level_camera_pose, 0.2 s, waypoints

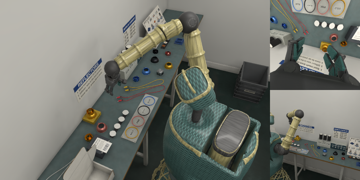R -180 960 940, -10 95 30, -56 20 -80, 72. Base. Camera 1322, -3 72 69, 100 5 0
R455740485490595530444520420072 B500500500

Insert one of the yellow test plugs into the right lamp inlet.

R457750498487591539449527419072 B500500501
